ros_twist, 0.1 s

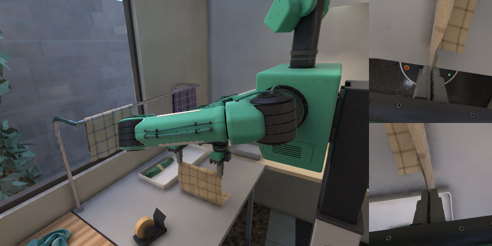R 544 54 190, -1 -1 -100, -1 100 -1, 2. L 316 52 192, -1 0 -100, 1 -100 0, 2. Base. Camera -40 773 730, 56 -75 -34, -81 -58 -5

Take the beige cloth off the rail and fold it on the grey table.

right_twist: {linear: {x: 0.002, y: 0.087, z: -0.067}, angular: {x: 0.00, y: 0.00, z: 0.00}}
right_gripper: {position: 0.000}
left_twist: {linear: {x: -0.005, y: 0.081, z: -0.077}, angular: {x: 0.00, y: 0.00, z: 0.00}}
left_gripper: {position: 0.000}
cmd_vel: {linear: {x: 0.000, y: 0.000}, angular: {z: 0.00}}
